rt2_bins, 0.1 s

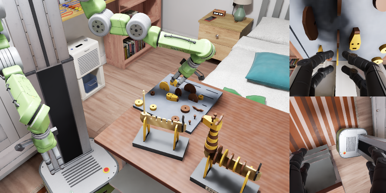R 392 -194 91, -23 0 -97, -97 1 23, 126, tips 18 -74 147, 18 74 147, -18 74 147, -18 -74 147. L 379 509 101, -48 -13 -87, 25 -97 0, 16, tips 18 16 147, 18 -16 147, -18 -16 146, -18 16 146. Base. Camera 1124 -289 855, -62 48 -62, 63 77 -3

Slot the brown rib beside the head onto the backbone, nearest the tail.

0 128 128 128 128 128 128 0 128 128 128 128 128 128 128 128 128 128 128 128 128 128 122 128 128 128 221 128 128 128 128 128 128 128 128 128 128 128 128 128 128 128
